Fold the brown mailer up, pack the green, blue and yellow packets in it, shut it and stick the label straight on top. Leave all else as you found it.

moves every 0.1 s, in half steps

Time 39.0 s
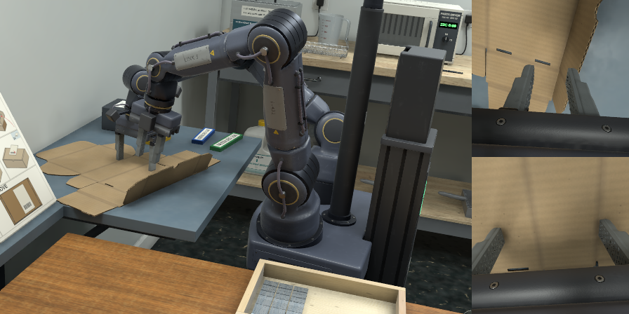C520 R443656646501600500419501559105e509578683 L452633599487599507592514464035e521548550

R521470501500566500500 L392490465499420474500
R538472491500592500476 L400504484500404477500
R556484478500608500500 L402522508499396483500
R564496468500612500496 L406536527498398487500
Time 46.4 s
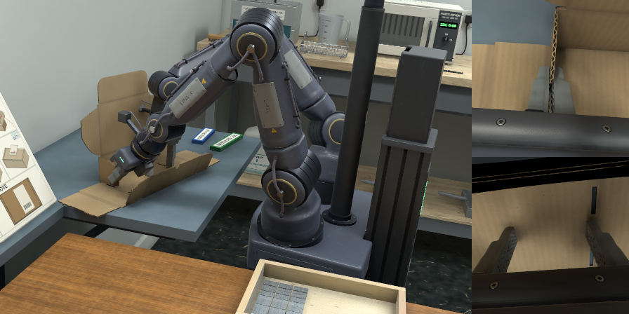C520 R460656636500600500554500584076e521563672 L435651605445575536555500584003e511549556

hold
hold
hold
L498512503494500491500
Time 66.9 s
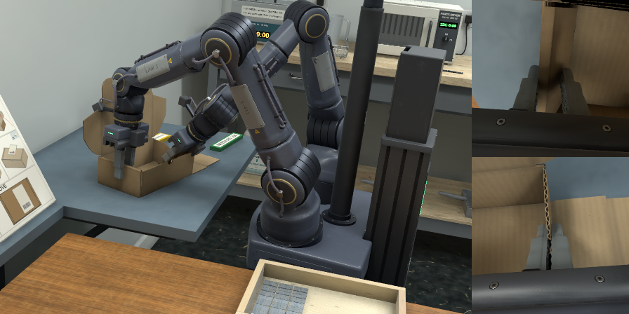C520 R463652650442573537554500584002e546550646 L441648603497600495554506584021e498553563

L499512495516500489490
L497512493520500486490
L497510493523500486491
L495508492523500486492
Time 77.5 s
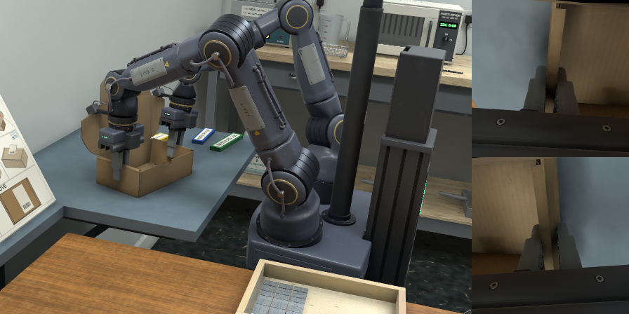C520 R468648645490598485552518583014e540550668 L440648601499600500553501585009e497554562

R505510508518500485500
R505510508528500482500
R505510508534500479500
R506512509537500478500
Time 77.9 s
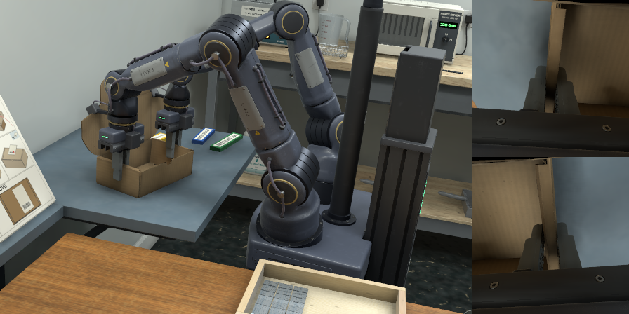C520 R468648645501600501553499585014e535553660 L440648602499600500553501585009e497554562

R508512510535500477500
R506512509520500486492
R502512504499500502494
R503512502485500510494
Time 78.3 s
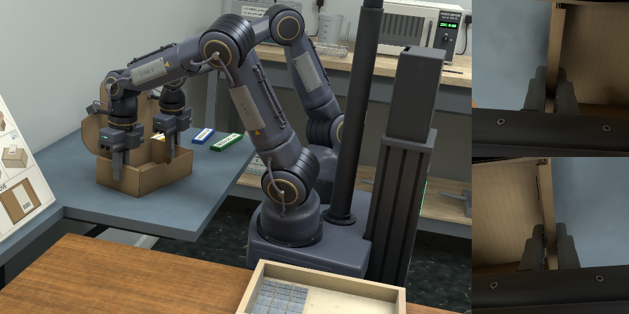C520 R468648646506599509553489584011e533555656 L440648601499600500553501585009e497554562

R503510502481500512494
R502510504489500507495
hold
hold
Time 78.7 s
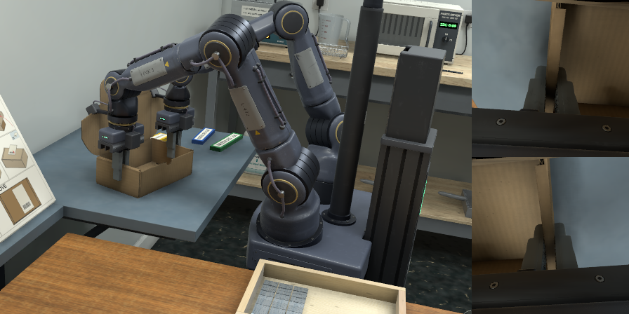C520 R468648646500600500553501585009e536552661 L440648601499600500553501585009e497554562

hold
hold
R502508504481500512500
R502506504469500521500
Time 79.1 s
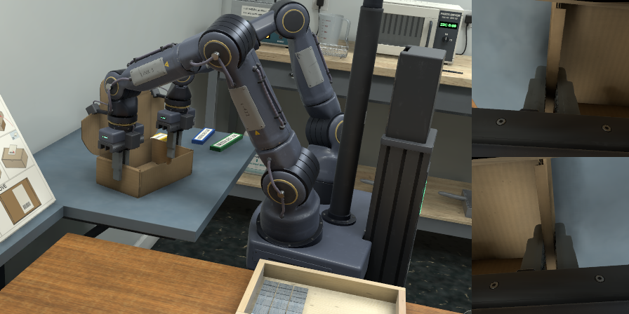C520 R468648646496600494553507584011e537552662 L440648602499600500553500585009e497554562

R504506505481500512500
R504506505505500496494
R504506505520500486494
R503506502524500484495
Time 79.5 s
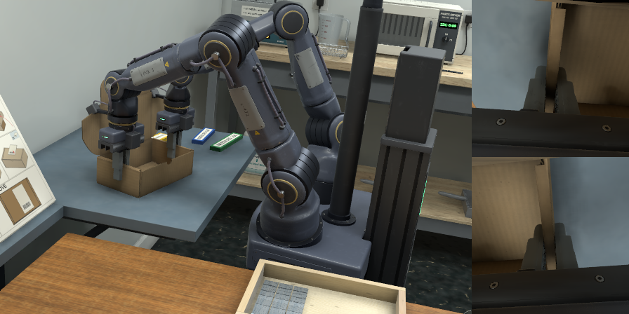C520 R468648646501600502553497585009e536552661 L440648602499600500554500584009e497554562

R503508502528500482500
R503508502528500482495
R502508501512500491494
R502506501495500501493
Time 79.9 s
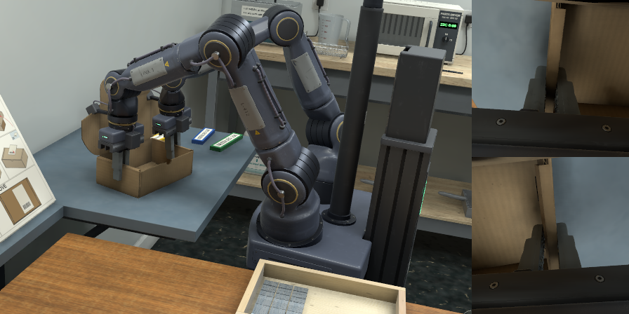C520 R468648646507599511553487584012e532555654 L440648602499600500553501585009e497554562

R502506501482500510493
R503506502481500512494
R503506502489500507495
R503506502497500501495
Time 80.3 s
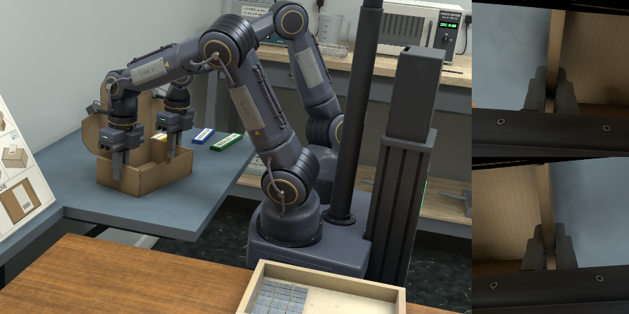C520 R468649646499600499553501585009e536552661 L440648602499600500553501585009e497554562

R503506502501500498495
hold
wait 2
R502498501500500500500 L502498501500500500500
hold
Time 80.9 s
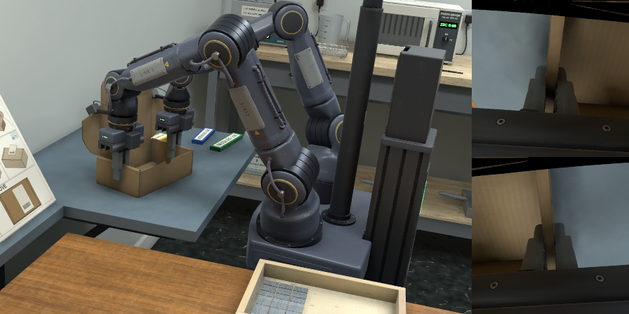C520 R468649646500600500553500585009e536553661 L440648602499600500554501584009e497554562

hold
hold
R502500501500500500515 L502498501500500500515
hold
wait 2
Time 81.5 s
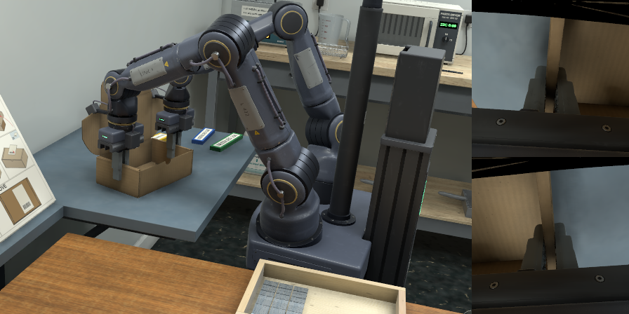C520 R468649646500600500553500585015e536553661 L439648602499600500554501584010e497554562

hold
L503500499
R502498501
R503486502 L504488500
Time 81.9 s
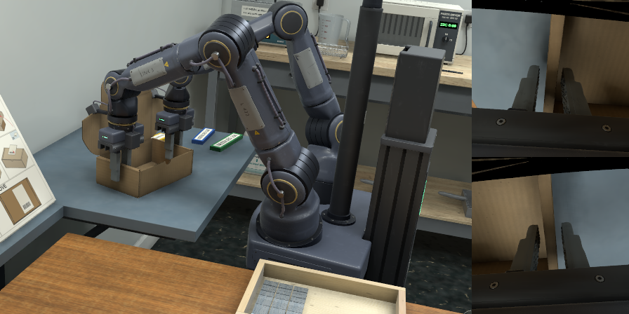C520 R468648646500600500553500585024e535553661 L440648602499600500554501584024e497554562

R505472503 L504472500501500498500
R505456503 L504454500
R503444502 L502444501
R496454491498500499500 L509454512
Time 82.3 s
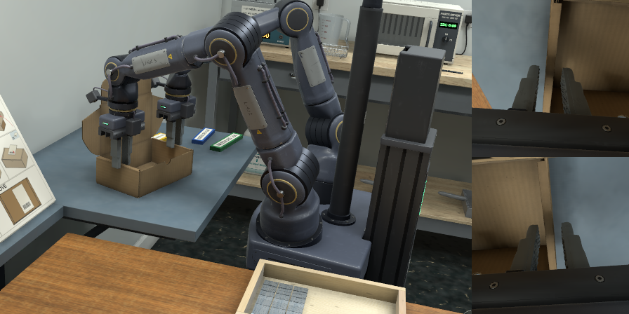C520 R468639646500600500553500585024e539551662 L440639602500600500554500584024e500553560

R486476477 L518476525
R486500477 L516500524
R496512488 L510512511
R501518498 L503518502
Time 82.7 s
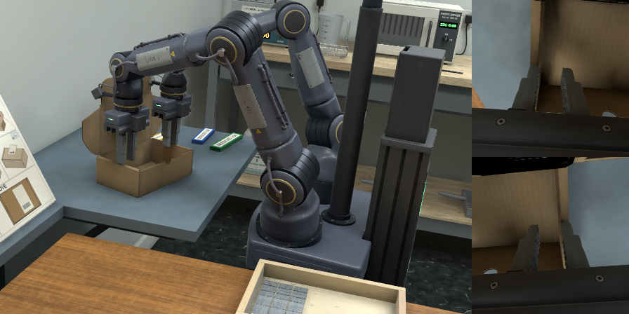C520 R466639642500600500553500585024e537552660 L442639605500600500554500584024e501552561

R502520501 L502520501
R502520501 L502520501
R503518502500500500500
R503502502 L503500499
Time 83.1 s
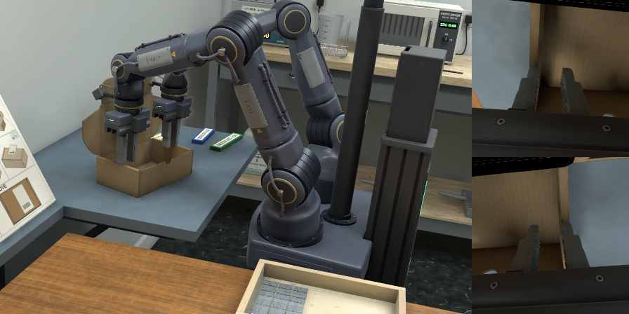C520 R466639642499600500553500585023e537552660 L442639606499600500554501584024e501552562

R503480502 L503480499
R502474501 L503472499
R504480500
hold
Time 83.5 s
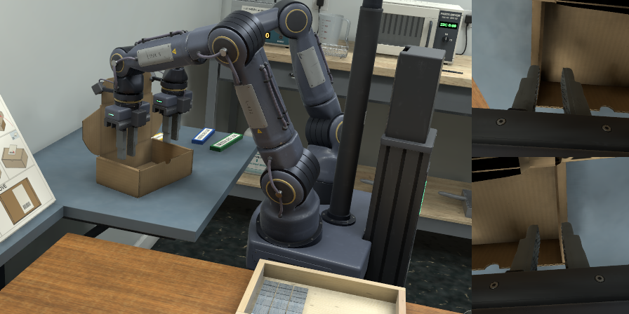C520 R466636643500600500553500585024e538551661 L442636605500600500554500584024e502552561

L502498501
R502498501500500500507 L501498498500500500513
R517492527500482500500 L490484452501510503500
R538484561500458500513 L475466384502524508526
R555478590500440500500 L467452339504534512500
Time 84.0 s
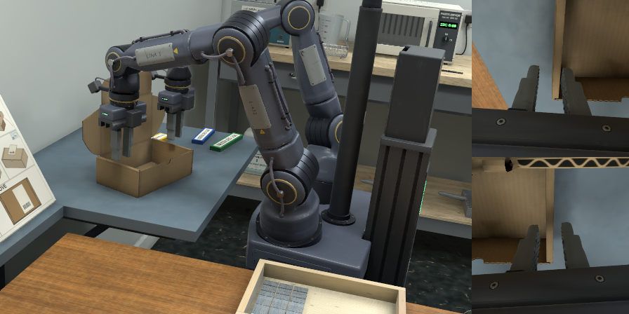C520 R469634648500600500541500591024e542549666 L440632594498600501560501580031e506551556

R564476602500432500520 L466452332505536510500
R568478612500426500500 L477466381503526507500
R571484618500422500508 L490484447
R581494633500414500500
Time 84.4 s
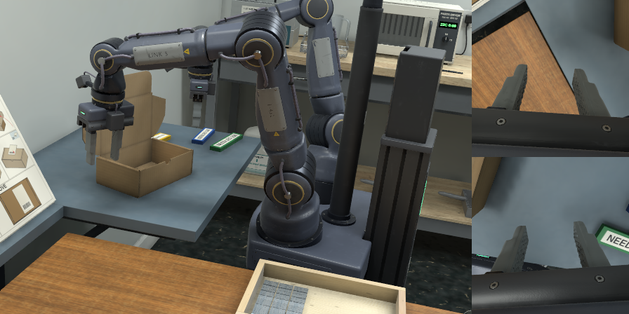C520 R483630671500600499489501599052e557546683 L435625569493600505573502568050e513550550

R590504648501408498509 L502500504499500502500
R593514648501404498500
R582522631503406499505
R558546596502418501500
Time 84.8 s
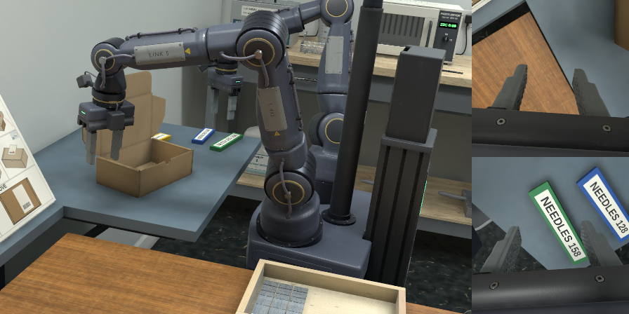C520 R501633701500600499429501570066e574546694 L435625570492600505573502568050e514550550

R536572560500432500500
R517560527501456498500
R506528509
hold
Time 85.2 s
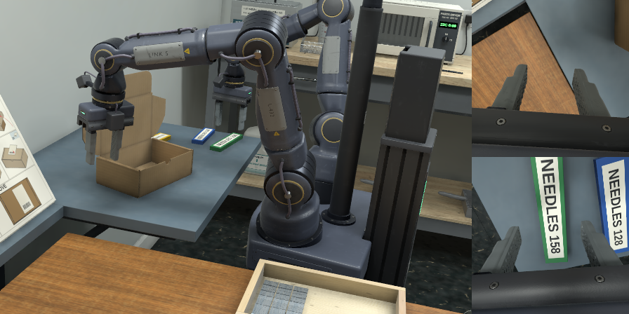C520 R506644709501600499409501542066e572547695 L435626570493600504573502568050e514550550

hold
hold
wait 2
R500500500
hold
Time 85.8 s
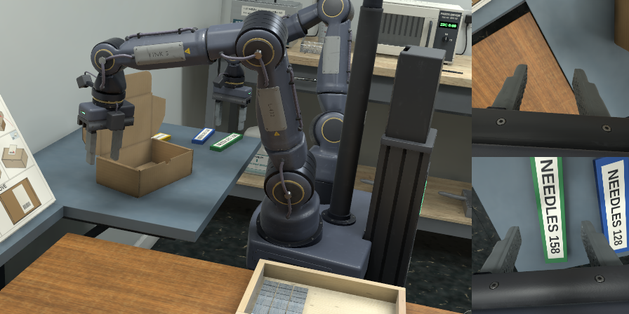C520 R505644709501600500410501543066e572547695 L435626570493600504573503568050e514550550

R501500498
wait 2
R498522499500498500500
R498544496500498500494
R499552497e463502496
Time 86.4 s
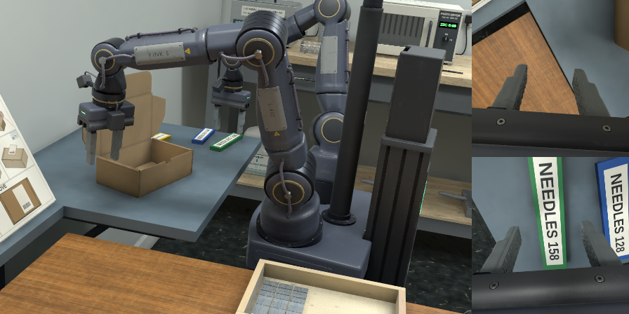C520 R505648709501600500409501542066e569547695 L435626570493600504573502568050e514550550

R501546498500500500480
R500532500
R502518501
R503508499
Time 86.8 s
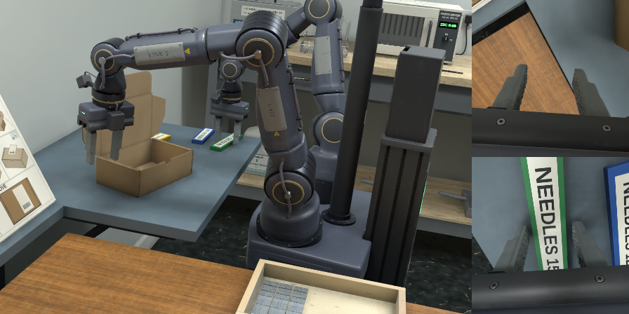C520 R505656709501600500409501542046e563548695 L435626570493600504573502568050e514550550

R503502499
hold
R500498500501500503486
hold
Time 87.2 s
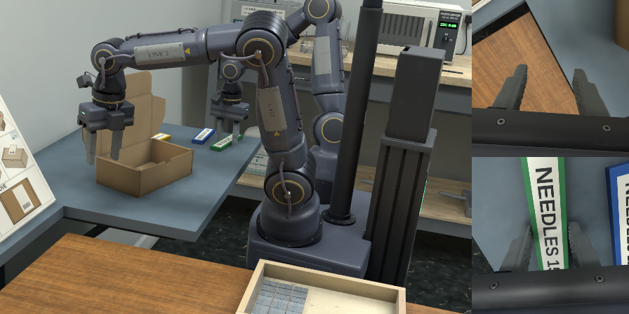C520 R505656709501600500409501542036e563548695 L435626570493600504573502568050e514550550

R503498499500500500500
hold
hold
hold
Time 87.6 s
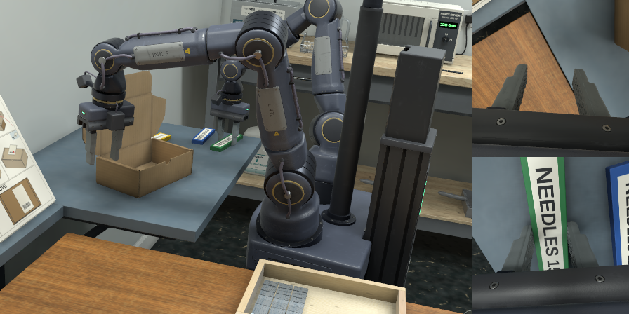C520 R505656709501600500409501542035e563548695 L435626570493600504573502568050e514550550

R499454497
R499410495
R498392492
R498410485
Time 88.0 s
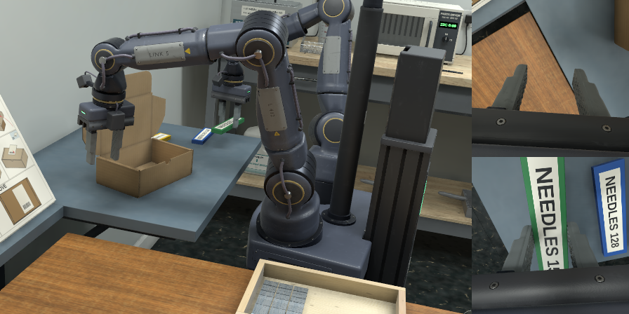C520 R504640707501600500409501542035e572547694 L435626570493600504573503568050e514550550

R491436462500502500500
R486460431
R476478394500504500500
R466484367500506500500
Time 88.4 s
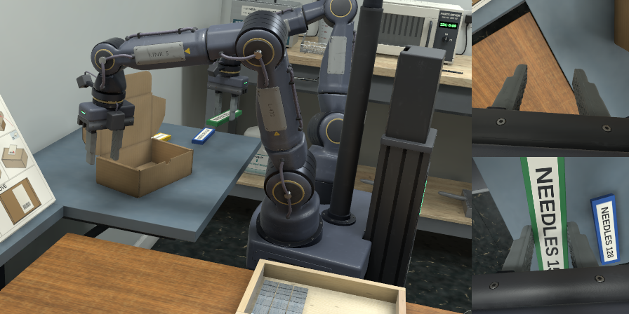C520 R500632690501600500410500544035e574546693 L435626570493600504573503568050e514550550

R455488355500508500500
R445490359499508502500
R432496365497506501500
R422502378497506501500e405506437
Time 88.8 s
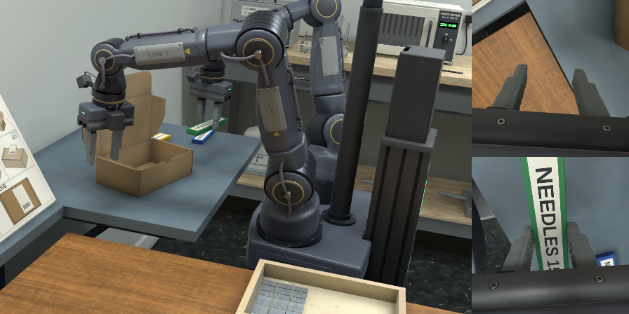C520 R488631661501600500413501549035e560546685 L435626570492600504573503568050e514550550

R412504379
R406506377499504502500
R406508382499504502500
R410508389499504502500 L502498501
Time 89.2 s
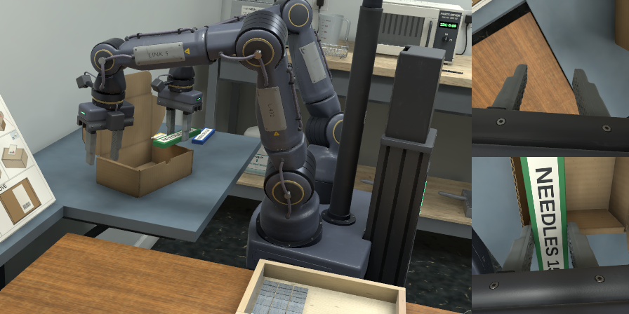C520 R468633636501600500414501552035e539550669 L435626569492600504573503568050e514550550

R421506403499504502500
R436504424499504502500
R461502456
hold
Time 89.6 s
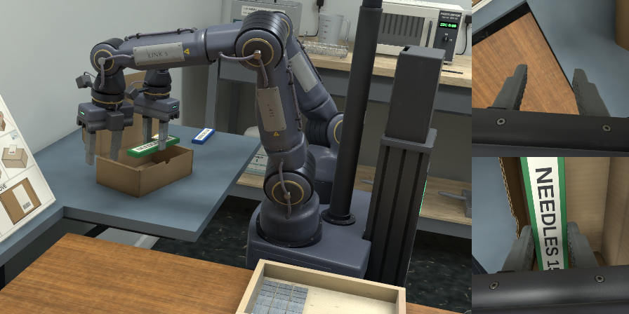C520 R457634622501600500415501553035e526559657 L434626569493600504573502568050e514550550

R499496502
hold
hold
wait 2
R502496504
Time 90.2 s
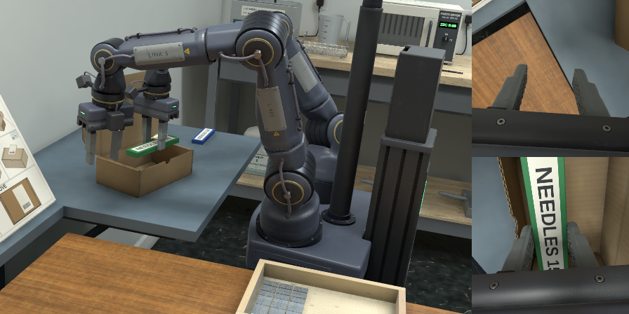C520 R457634622501600500415501553035e526559657 L435626569493600504573502568050e514550550

R504496505
hold
hold
hold
R491498504500502500500
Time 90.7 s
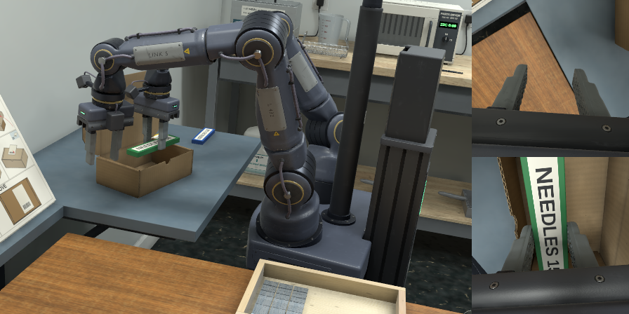C520 R457634622501600500415501553035e526559657 L435626569493600504573502568050e514550550

R481498507500504500500
R487498506
hold
R502496501
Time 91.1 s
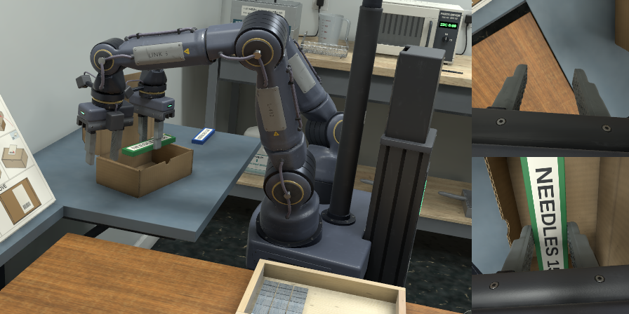C520 R455634623501600500416501555035e524561657 L435626570493600504573502568050e514550550

hold
R502502501
R503528499
R502556501
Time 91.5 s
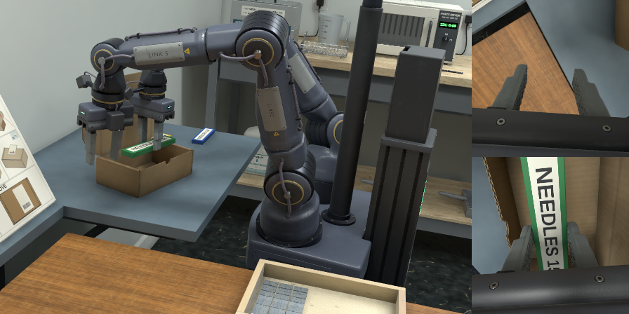C520 R455636623501600500416501555035e523561657 L435626570493600504573502568050e514550550

R503574502
R503572502
R503558502
R502542501
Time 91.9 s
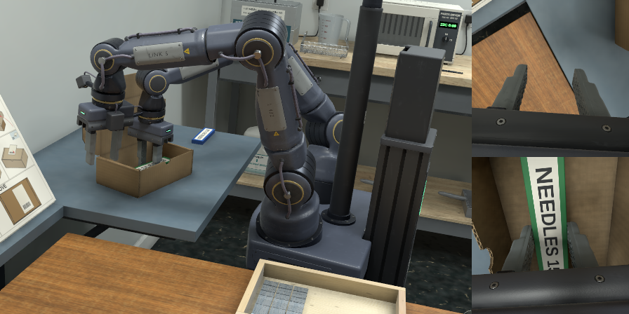C520 R455651623501600500416501555035e520564656 L435626570493600504573502568050e514550550

R502524501
R503514499500500500515
hold
R502500501
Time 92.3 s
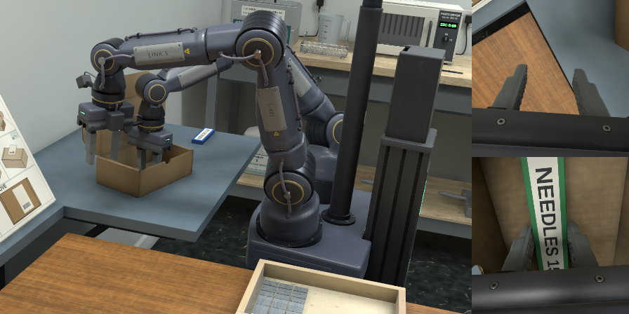C520 R455656623501600500416501555035e519565656 L435626570493600504573502568050e514550550

hold
hold
hold
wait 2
R503438502e521482501
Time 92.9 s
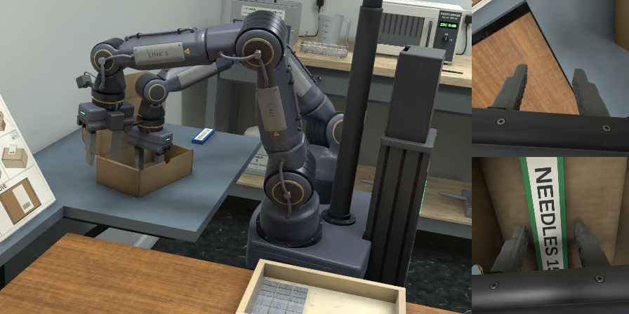C520 R455655623501600500416501555050e519565656 L435626570493600504573502568050e514550550

R506380506e536468506
R509360508
R513386513500500500503
R526424527500498500503
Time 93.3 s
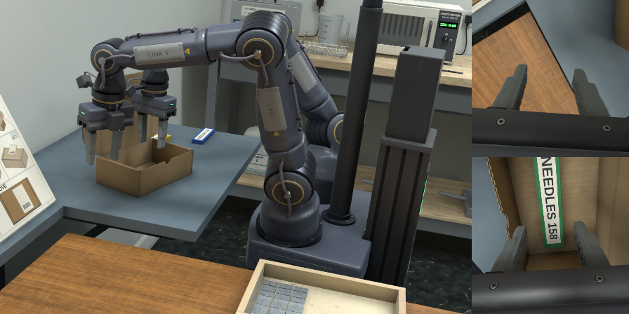C520 R456631625500600500416501555050e526559658 L435626570493600504573502568050e514550550

R541460548500494500504
R565482577500490500500
R585486603500488500500
R599488621500486500500
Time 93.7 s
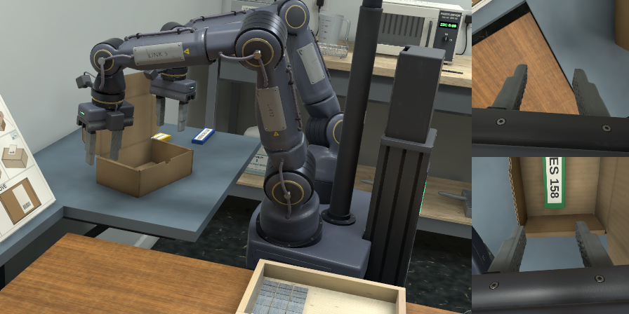C520 R468625640500600500413500549054e539550670 L435626570493600505573502568050e513550550

R603490628501484498505
R600492631501484498500
R590496629501486498500
R563498634500488500500
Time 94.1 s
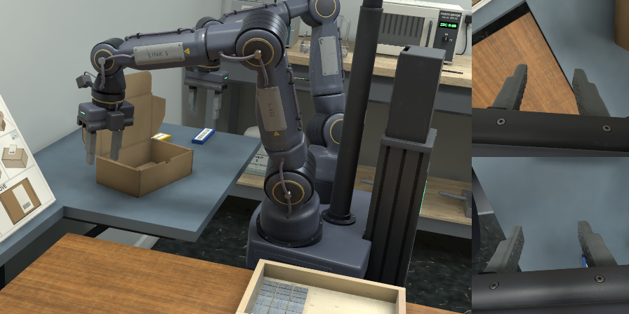C520 R488623667500600500408500539059e562545687 L435626570493600505573502568050e513550550

R533500642500490500503
R503504661501492498500
R482508669501492498500
R472512649503490499500
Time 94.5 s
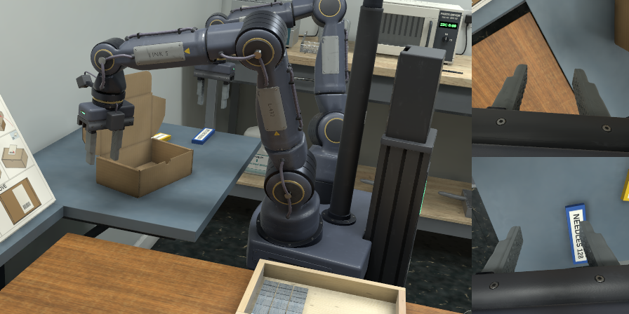C520 R490624699501600499406501533062e565547693 L435626570493600504573502568050e513550550

R476524621502490501504e451514512
R482576583502490501500
R491620549502490501500
R498592522
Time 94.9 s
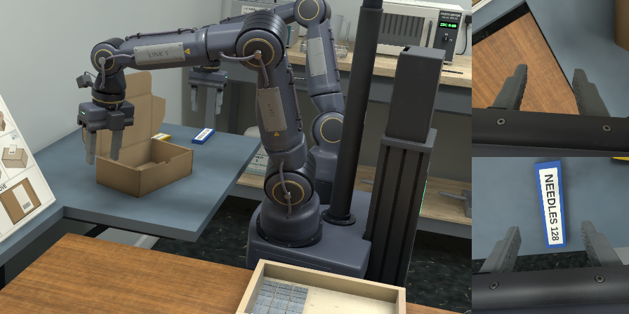C520 R486639719501600499403501526066e555550697 L435626570493600504573502568050e514550550

R501536505
R499502497
hold
R500504500
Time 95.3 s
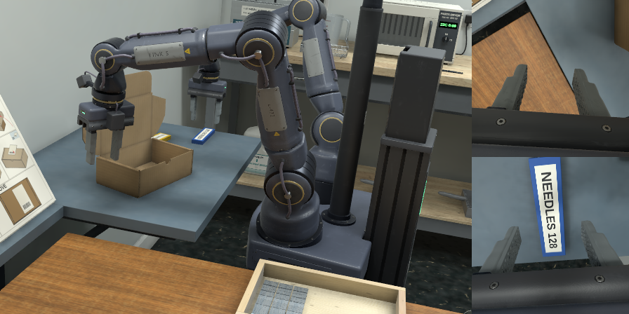C520 R486644719500600500403501525066e553551697 L435626570492600504573503568050e514550550

R501522498
R504542498500498500494
R503550499
R503546499500500500480
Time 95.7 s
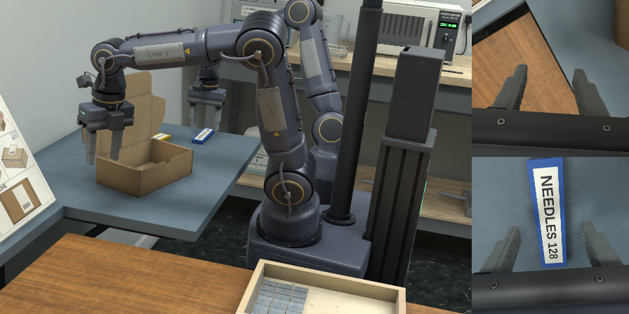C520 R486651719501600500403501524066e550552698 L435626570493600504573502568050e514550550

R501532498
R500518500
hold
hold
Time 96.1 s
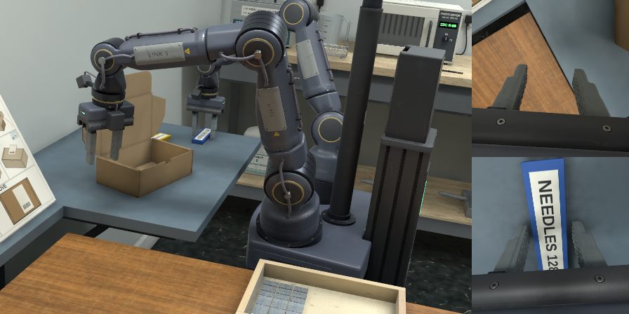C520 R486656719501600500403501525046e547553699 L435626570493600504573502568050e514550550

R503498499500500500486
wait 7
R501500498
hold
hold
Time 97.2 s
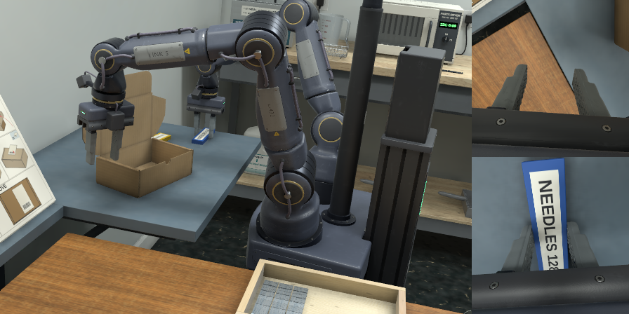C520 R486656719501600500403501525035e548553699 L435626570493600504573503568050e514550550

R501454494
R501410491
R502392489
R504410486
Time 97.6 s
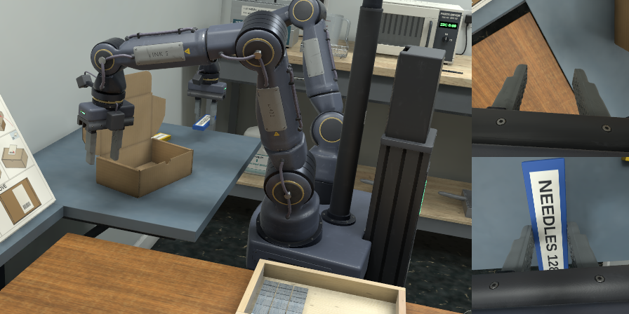C520 R486642718501600500403501525035e554550697 L435626570493600504573503568050e514550550

R510438469500502500500
R517466445500504500500
R524482414500508500500
R526484387500512500500
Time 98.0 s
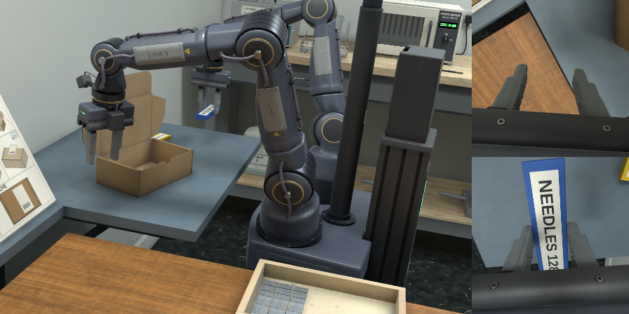C520 R489633706501600500404501528035e562548694 L435626570493600504573502568050e514550550

R524486367500514500500
R517490360500514500500
R500494369498514499500
R481496374498512499500
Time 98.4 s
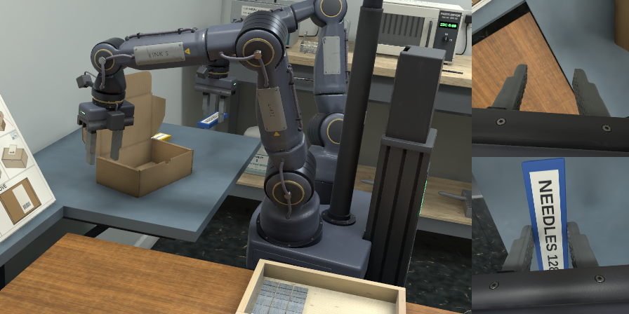C520 R492631678501600500407501538035e565546690 L435626570493600504573503568050e513550550

R453498385499512502500e439500454
R434500390499512502500
R418504385499512502500
R408506378499510502500
